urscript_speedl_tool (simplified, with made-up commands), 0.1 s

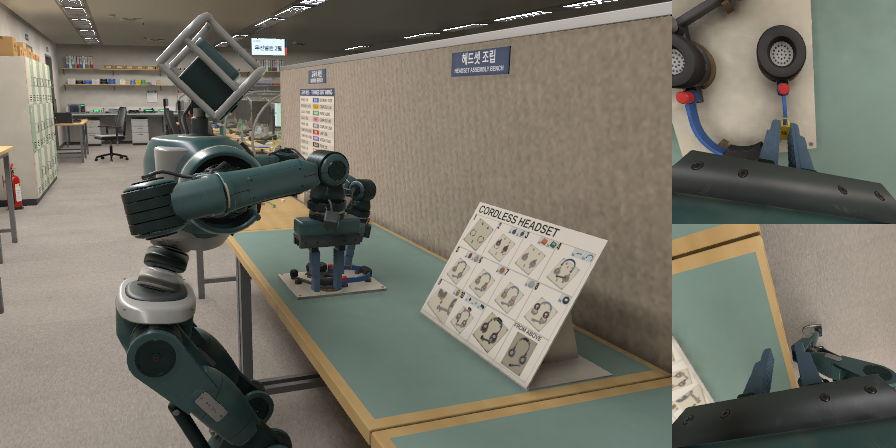R -16 335 1069, 0 100 0, -94 0 -33, 30. L 37 469 1725, -18 98 3, -1 -3 100, 12. Base. Camera 517, 0 21 98, 100 0 0

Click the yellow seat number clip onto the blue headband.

right: speedl(in_tool([0.000, 0.000, 0.000, 0.00, 0.00, 0.00]), a=5)
right: rq_move(185)
left: speedl(in_tool([0.006, 0.000, 0.012, 0.04, -0.30, 0.00]), a=5)
left: rq_move(254)
set_base([0.000, 0.000, 0.00])
